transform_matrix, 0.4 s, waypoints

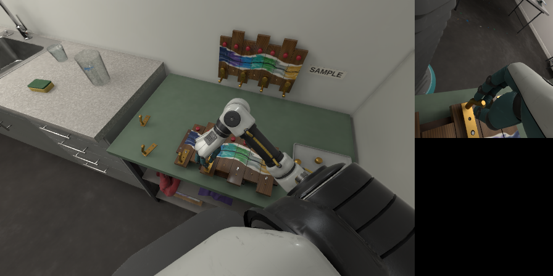R 323 -208 99, 0 4 -100, 2 100 4, 7, tips 15 35 124, 24 56 126, 6 58 126, -10 43 55, -22 41 51. Base. Head -31 54. Camera 53 -43 685, 50 -31 -81, -52 -85 0
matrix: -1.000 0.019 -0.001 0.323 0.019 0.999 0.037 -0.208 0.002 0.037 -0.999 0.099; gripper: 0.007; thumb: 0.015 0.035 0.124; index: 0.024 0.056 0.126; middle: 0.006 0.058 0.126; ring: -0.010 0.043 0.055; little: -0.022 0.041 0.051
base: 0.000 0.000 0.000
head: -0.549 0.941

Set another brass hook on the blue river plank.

matrix: -1.000 0.020 -0.001 0.324 0.020 0.999 0.035 -0.208 0.001 0.035 -0.999 0.098; gripper: 0.000; thumb: 0.016 0.045 0.120; index: 0.023 0.051 0.124; middle: 0.006 0.052 0.124; ring: -0.010 0.044 0.055; little: -0.021 0.041 0.051
